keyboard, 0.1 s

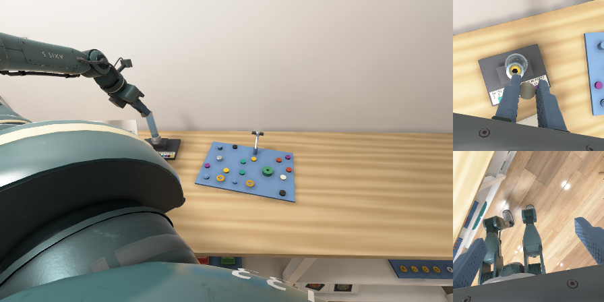R 377 160 19, 0 100 0, 69 0 -72, 110. L -297 340 594, 24 88 40, 87 -1 -50, 20. Base. Head 46 42. Camera 556, 0 67 74, 100 0 0

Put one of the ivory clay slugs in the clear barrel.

L> a1 x10
